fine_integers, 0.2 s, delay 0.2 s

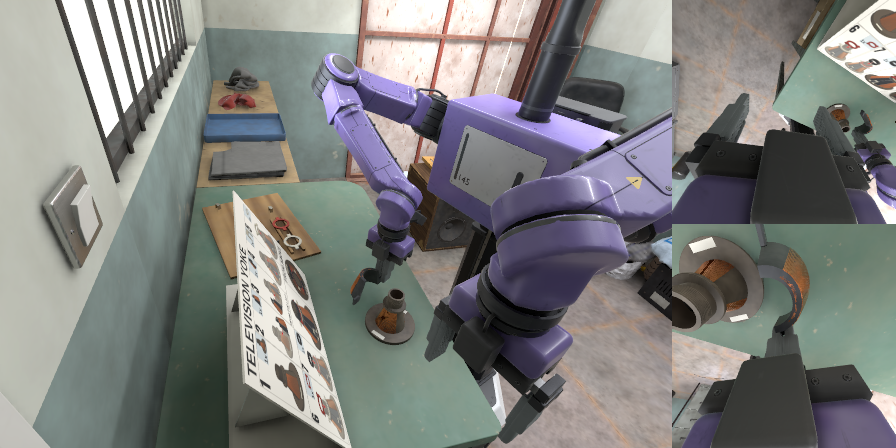R 348 -50 59, 0 -1 -100, 27 -96 1, 4. L 550 300 281, 0 0 -100, 0 -100 0, 94. Base. Camera 813 385 638, -48 -66 -58, -84 54 7
34789,-4990,5868,31017,4283,-58,434,55047,30040,28068,-31412,-4,-3,9400,0,0,0

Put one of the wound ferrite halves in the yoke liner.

34865,-2044,4505,31007,4834,20,28,55021,29985,28091,-31416,-4,1,9400,4,1,-1
